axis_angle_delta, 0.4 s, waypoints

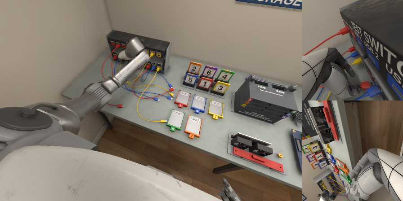R 230 -224 89, 62 71 32, 49 -4 -87, 9, tips 16 33 135, 16 68 135, 7 47 80, -11 44 71. L 735 450 56, 26 0 -97, 0 -100 0, 11, tips 15 -30 134, 16 -70 135, 7 -45 77, -11 -43 70. Base. Head 22 55. Camera 119 28 636, 53 22 -82, 38 -93 0

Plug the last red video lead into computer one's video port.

right position: 0.0 0.0 0.0; gripper: 0.9; thumb: 0.0 0.0 -0.1; index: 0.0 0.0 0.0; middle: 0.0 0.0 0.0; ring: 0.0 0.0 0.0
left position: 0.0 0.1 -1.5; rotation: 0.02 0.38 -0.92 8.6; gripper: 0.9; thumb: 0.0 -0.3 0.0; index: 0.0 0.3 0.0; middle: 0.0 -0.2 0.3; ring: 0.0 0.0 0.0
base: 0.0 0.0 0.0
